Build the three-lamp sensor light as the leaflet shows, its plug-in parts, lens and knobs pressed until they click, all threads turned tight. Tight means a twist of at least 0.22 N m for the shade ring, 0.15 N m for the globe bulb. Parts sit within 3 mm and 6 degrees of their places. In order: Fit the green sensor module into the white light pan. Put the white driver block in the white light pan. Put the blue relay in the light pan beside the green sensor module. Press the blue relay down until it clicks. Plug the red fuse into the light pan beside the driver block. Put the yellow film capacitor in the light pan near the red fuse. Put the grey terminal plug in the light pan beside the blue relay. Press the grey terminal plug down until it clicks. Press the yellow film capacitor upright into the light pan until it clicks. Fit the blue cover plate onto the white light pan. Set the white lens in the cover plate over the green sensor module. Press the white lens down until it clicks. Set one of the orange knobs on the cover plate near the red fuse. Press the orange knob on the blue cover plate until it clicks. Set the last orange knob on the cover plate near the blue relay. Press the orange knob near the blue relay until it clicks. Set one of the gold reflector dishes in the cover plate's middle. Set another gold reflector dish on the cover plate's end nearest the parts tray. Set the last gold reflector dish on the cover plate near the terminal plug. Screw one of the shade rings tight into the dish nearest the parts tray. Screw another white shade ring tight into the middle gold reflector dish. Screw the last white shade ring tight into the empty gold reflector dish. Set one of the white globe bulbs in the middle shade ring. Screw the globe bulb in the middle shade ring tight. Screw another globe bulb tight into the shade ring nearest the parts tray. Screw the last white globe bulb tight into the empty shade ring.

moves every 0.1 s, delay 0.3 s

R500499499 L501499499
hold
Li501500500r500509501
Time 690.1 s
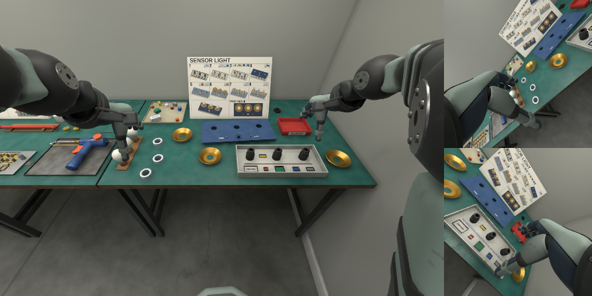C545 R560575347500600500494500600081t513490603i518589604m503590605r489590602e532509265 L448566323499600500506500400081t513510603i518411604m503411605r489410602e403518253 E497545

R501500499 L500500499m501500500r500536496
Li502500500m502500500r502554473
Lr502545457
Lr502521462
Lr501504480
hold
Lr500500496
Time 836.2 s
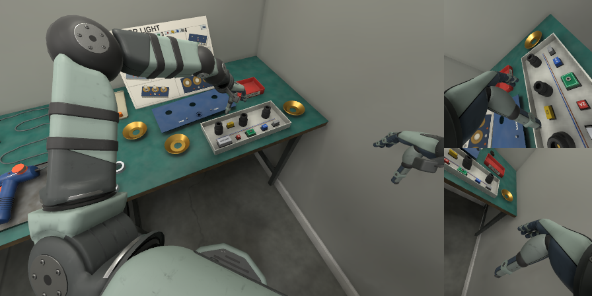C554 R596588306500600500514500599081t513490603i518589604m503590605r489590602e548504246 L511611381500600500433500426081t512510603i520411604m505410605r491466556e447532319 E522554

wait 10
L498500500500499500500t500497501i500502501m500501500
L490502506500493500500t500492501i500506501m500504500
L479504513500486500500t500489501i500510501m500508500
L469507519500479500500t500488500i500511500m500510500
L463508523500475500500t500490500i500510500m500511500e495509506
L461509525501473500500t500496500i500504500m500511500
L461509526501473500500t500497500i500504500m500505500
L461509526500473500500t500498500i501500500m500499500
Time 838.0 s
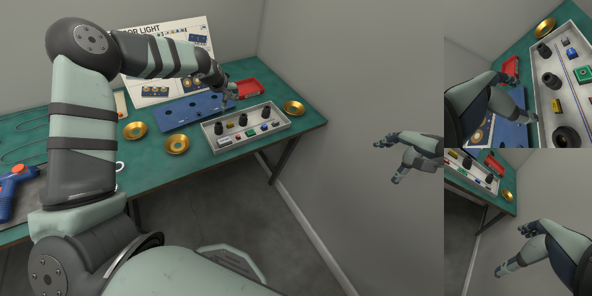C554 R596588306500600500514500599081t513490603i518589604m503590605r489590602e548505246 L503613386500600500448500414068t513500605i520421605m505417605r491466556e446533319 E522554

L461509525500472500500t500489500i500504500m500502500r500500499
L462509524500472501500t500499500i500501500m500502500r501500500
L462509524500473501500t500492500i499505500m500505500r500500499
L463508524500474500500t500504500i500499500m500501500r500500501
L465508523501476500500t500504500i500499500
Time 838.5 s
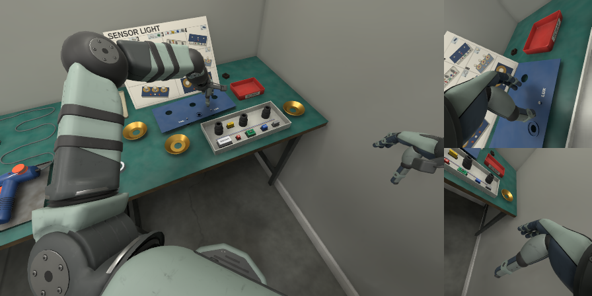C554 R596589306500600500514500599081t513490603i518589604m503590605r489590602e549505247 L482618400500600500496500400054t513492605i520427605m505425605r491466555e446539323 E522554

L471507519501480501500
L477505514500484501500
L488501507500491500500
L496499501
hold
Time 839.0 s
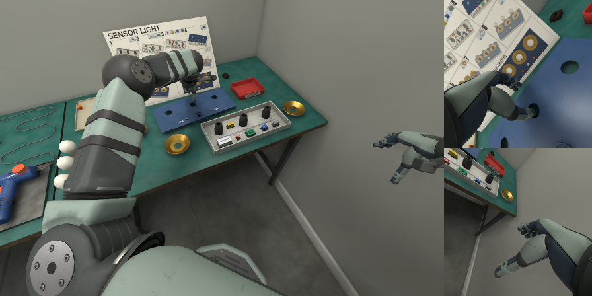C554 R596589306500600500514500599081t513490603i518589604m503590605r489590602e549505246 L464623413500600500540500408052t512492605i520428605m505428605r492466556e454551327 E522554

hold
L499509497501500500500
L499518497501499500500
L499521497
L499516498
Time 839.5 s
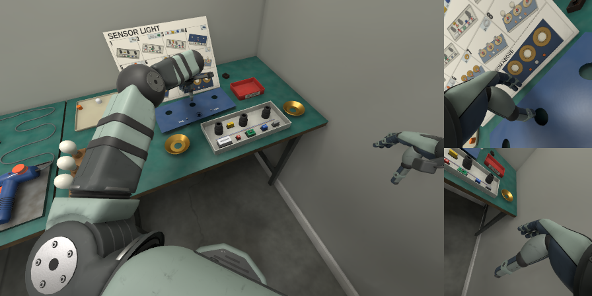C554 R596588306500600500514500599081t513490603i518589604m503590605r489590602e548505246 L460623415500600500547500412053t512493605i520428605m505428605r492466556e457555329 E522554

L499509498r500500499
hold
hold
hold
hold
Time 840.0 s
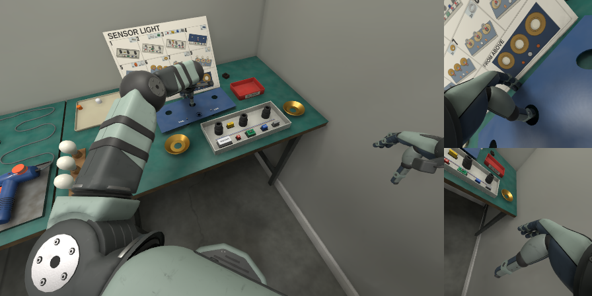C554 R596589306500600500514500599081t513490603i518589604m503590605r489590602e548505246 L460632415500600500548500412053t512493605i520428605m505428605r492466556e456559329 E522554

Lt500499500i500501500m500502500
Lt500495500i500505500m500505500
hold
Li500505500m500505500
Lt500496500i500505500m500505500
Lt500496500i500505500m500505500
Lt500496500i500505500m500505500
Lt500496500i500505500m500505500
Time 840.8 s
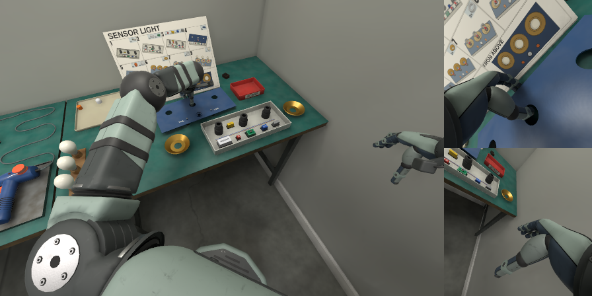C554 R596589306500600500514500599081t513490603i518589604m503590605r489590602e548505246 L460632415500600500548500412044t513489605i520433605m505433605r492466555e456559329 E522554

Lt500501500i500505500m500505500
L500499498t501490498i500505499m500505498
Lt503466489i498516496m499514494r500500498
Lt507450473i497525490m499523488
Lt507451468i497528487m499523487r500500497
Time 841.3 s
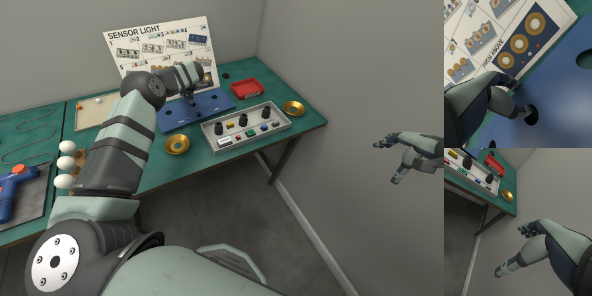C554 R596589306500600500514500599081t513490603i518589604m503590605r489590602e548505246 L460632415500600500548500412035t512486605i520439606m505440606r492466555e456559329 E522554

Lt506463474i497530485m499517491
Lt504470482i498525489m499510497
Lt502478487i498522490m499509498r500500498
Lt503476485i497524488m499511496
Lt503475483i497525487m499512493r500499498
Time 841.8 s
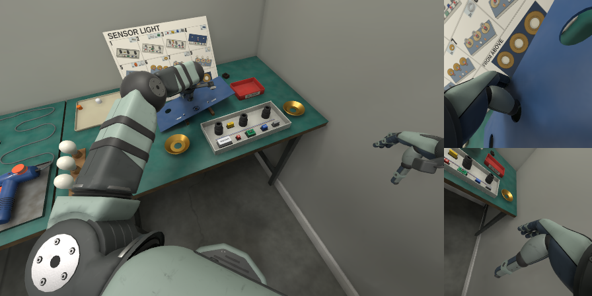C554 R596588306500600500514500599081t513490603i518589604m503590605r489590602e548505246 L460632414499600501548501412000t515457594i518452601m505460596r492466552e456559329 E522554

Lt503474481i496526486m499513492r500499498
Lt503473481i495526485m499513492r500499498
Lt504473480i495527484
Lt504472480
Lm499511493
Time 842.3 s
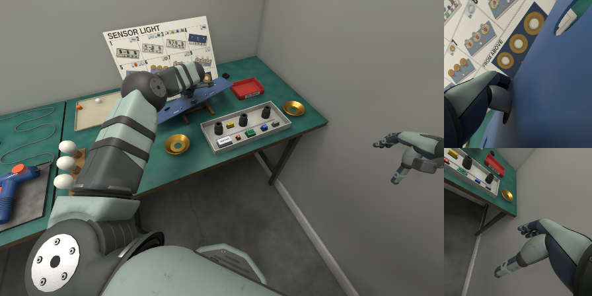C554 R596589306500600500514500599081t513490603i518589604m503590605r489590602e548505246 L460632414498600501548501412000t514457597i519455603m504464597r492464548e456559329 E522554

Li494526483
hold
L500495498
L500492498
L500487498
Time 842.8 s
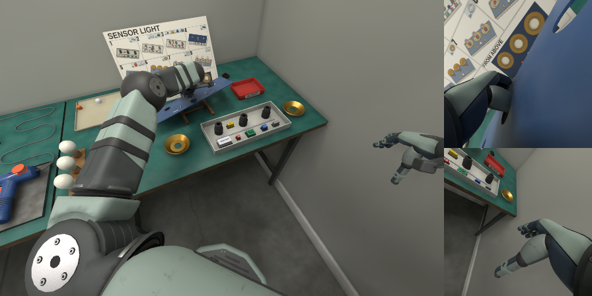C554 R596589306500600500514500599081t513490603i518589604m503590605r489590602e548505246 L460632414499600501548501412000t514457597i519456603m504465597r492464547e456559329 E522554

L500482498t503473481m499511492
L500477498
L500474498
L500474498t503473482i494527482
L501478498
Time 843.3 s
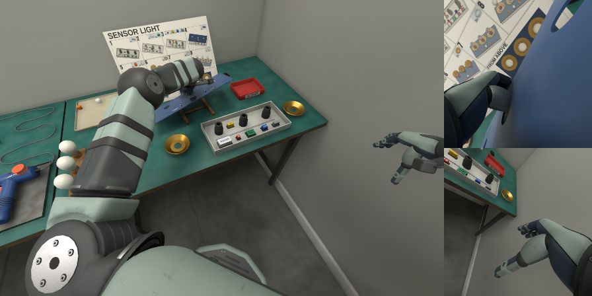C554 R596588306500600500514500599081t513490603i518589604m503590605r489590602e548504246 L460628414500600501548501412000t514457597i519456603m504466597r492464547e456556329 E522554

L500486498
L500493498499500499500
hold
Lt502474482i494527481
L500498497499500500500
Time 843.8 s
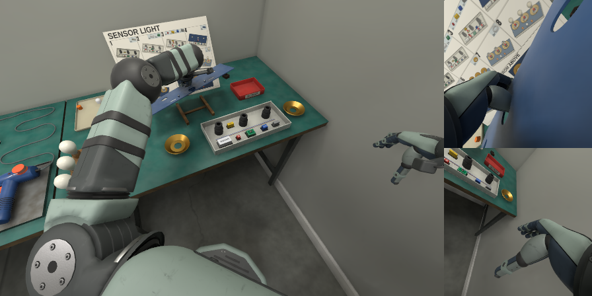C554 R596588306500600500514500599081t513490603i518589604m503590605r489590602e548504246 L460618415500600501548501412000t514457598i519456603m504466597r492464547e456551327 E522554

hold
L506495495
L517490491
L529486486500501500500
L535484483
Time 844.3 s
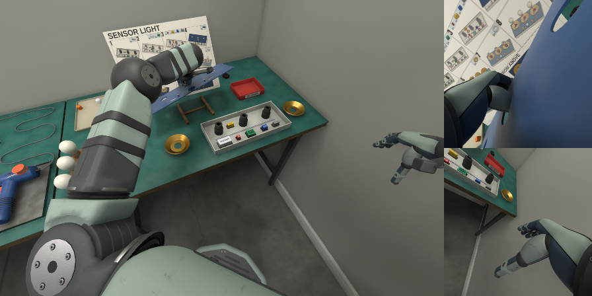C554 R596589306500600500514500599081t513490603i518589604m503590605r489590602e548504246 L460618414500600500548500412000t513457597i519457602m504466597r492464547e456551327 E522554

L536482483499501500500
L537482483499502499500
L536483484t503474483m499511491
L536485483499501500500
L537485483499501500500
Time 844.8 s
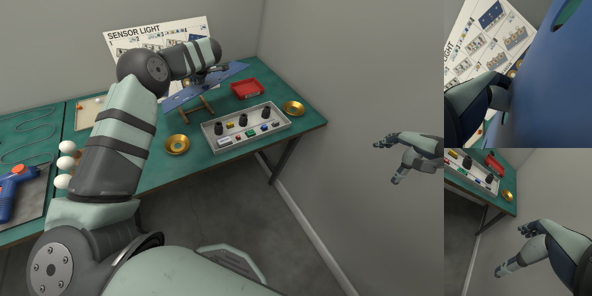C554 R596589306500600500514500599081t513490603i518589604m503590605r489590602e548504246 L476611408500600501546501411000t513457597i519457602m504466597r492464547e462546325 E522554

L537487483
L538490482499502499500e525506494
L538493482e526508493
L536495483499501500500e529510490
L536496483500501500500i493527481m499511492
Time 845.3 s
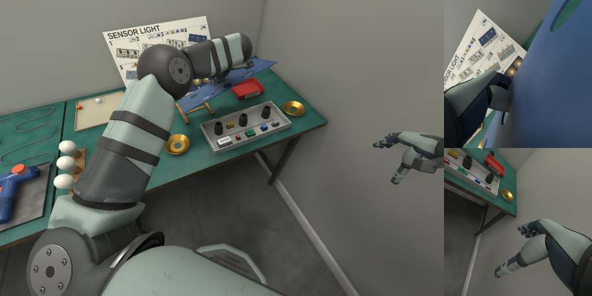C554 R596589306500600500514500599081t513490603i518589604m503590605r489590602e548505246 L496605400500600501544501410000t513457597i519457602m504466596r492464547e474542320 E522554

L529502486500501500500
L517511491
L504513496
L499508498499501499500
hold
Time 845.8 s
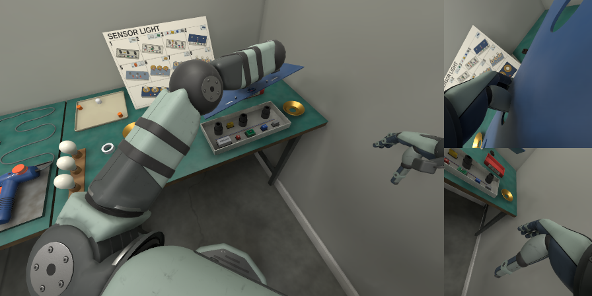C554 R596589306500600500514500599081t513490603i518589604m503590605r489590602e548505246 L514605393500600501542501409000t513457597i519457602m504466596r492464547e486546316 E522554

hold
L498497497
hold
hold
L498504498
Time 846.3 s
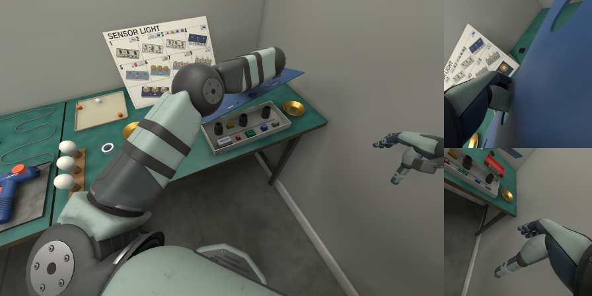C554 R596589306500600500514500599081t513490603i518589604m503590605r489590602e548505246 L515608393500600501541500409000t513457597i519457602m504466596r492464547e487547316 E522554

L498509498
L498512498
L499511498
L499511498
L499511498
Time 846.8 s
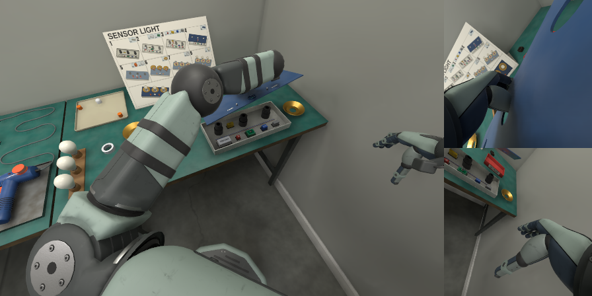C554 R596589306500600500514500599081t513490603i518589604m503590605r489590602e548505246 L515611393500600501541501409000t513457597i519457602m504466596r492464547e487548316 E522554

L498511498
L498510498
L499505498
Li493527480
hold
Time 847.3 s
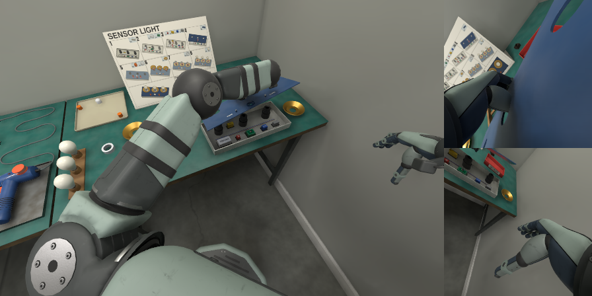C554 R596589306500600500514500599081t513490603i518589604m503590605r489590602e548505246 L514618393500600501541500409000t513457597i519457602m504466596r492464547e486551318 E522554

hold
hold
L498498498
hold
L497498498
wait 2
L499497498
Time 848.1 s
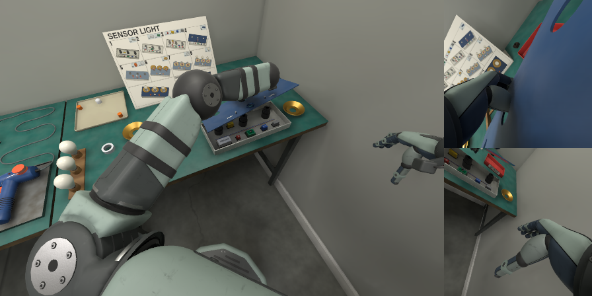C554 R596589306500600500514500599081t513490603i518589604m503590605r489590602e548505246 L514619393500600501541500409000t513457597i519458602m504466596r492464547e486552318 E522554

L499499498500499500500t502480488i495521486m499509493
L499502498t501493497i498508496m500503498
L499505498t500501500i500499500m500500501
L499504498m500499500
L498504498t499500500
L498503498t499500500i500502499m500499499
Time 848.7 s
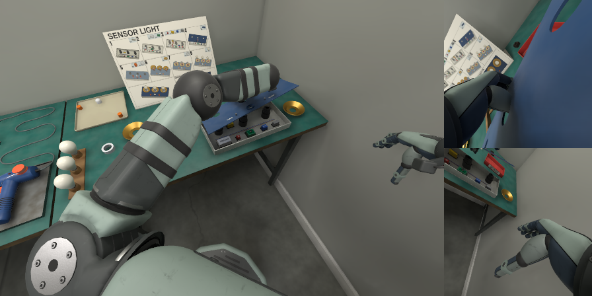C554 R596589306500600500514500599081t513490603i518589604m503590605r489590602e548505246 L514620393500600501542501409000t513458598i519456602m504466596r492464547e486552318 E522554

L499502498t498505502i500498500m500493503r500501502
L499501498t498514505i500491501m501483506r500502503
Lt498524507i501484502m502473508r500501503
Lt498529505i500479502m501472506r500503505
Lt499528501i499478500m500482503r500502506
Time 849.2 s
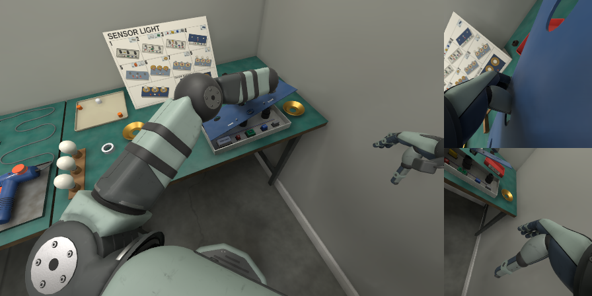C554 R596589306500600500514500599081t513490603i518589604m503590605r489590602e548505246 L514623393499600501542501409000t514461598i520452603m504462598r492464548e487553318 E522554

Lt500516500m500490501r500500505
L499500499t501503499i499495499m500495500
Li500503501m500497500
Lt501498500i500506501m500499500
L499499498t500499500
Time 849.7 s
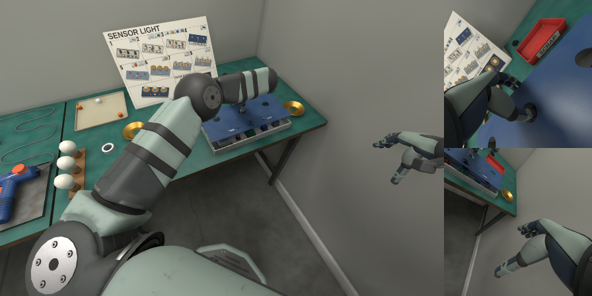C554 R596589306500600500514500599081t513490603i518589604m503590605r489590602e548505246 L514623393500600501542501409054t512494605i520424604m505431605r492467555e486553319 E522554

L499498499
L499495499
L499493499
L499488498
L499484498
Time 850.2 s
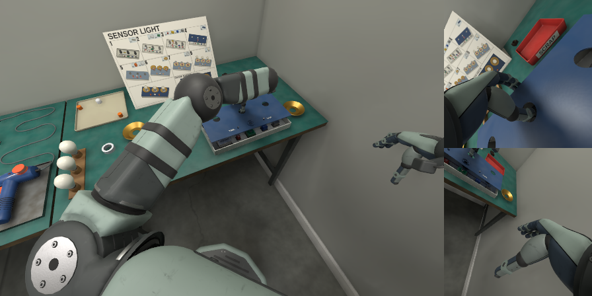C554 R596589306500600500514500599081t513490603i518589604m503590605r489590602e548505246 L514623393500600500542500409050t513492604i520429605m505429605r492466556e486553319 E522554

L499482498
L498482499
L498488499
hold
hold
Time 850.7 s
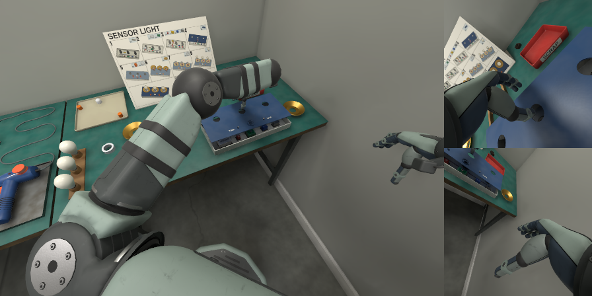C554 R596589306500600500514500599081t513490603i518589604m503590605r489590602e548505247 L514616393500600500542500409050t513492604i520429605m505429605r492466556e486550318 E522554

hold
hold
hold
L499500499
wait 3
L495498491
